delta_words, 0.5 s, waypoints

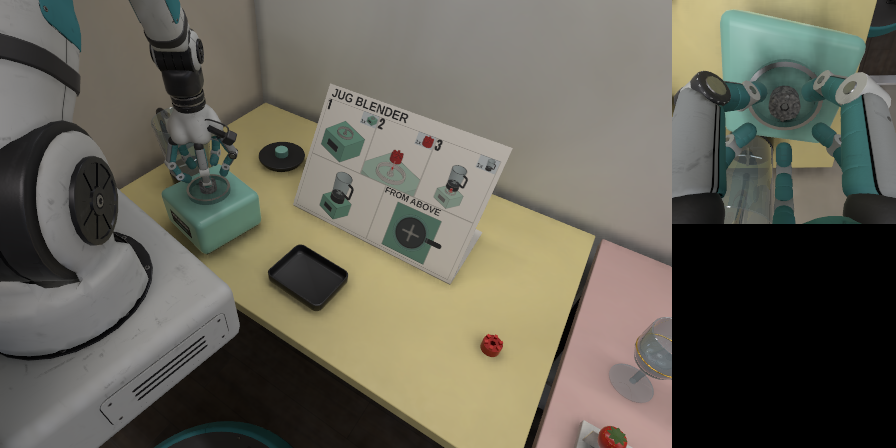R -258 561 721, 0 100 0, -100 0 -1, 60, tips 0 -38 146, 37 -12 146, 22 31 147, -22 31 146, -36 -11 147. Base. Camera 718, 2 70 71, 100 -3 0

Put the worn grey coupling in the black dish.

R down 33 close 17t500509500i493503500m495492500r505493500l509503500 B501501500
